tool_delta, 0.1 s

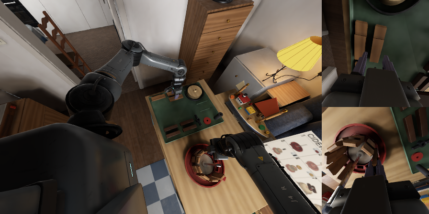R 280 655 48, 0 100 0, 0 0 100, 11. L 115 757 484, 0 100 0, 34 0 -94, 47. Base. Camera 824, 0 90 44, 100 0 0

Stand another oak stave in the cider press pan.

R500500505500501500489 L501501512 B500500500
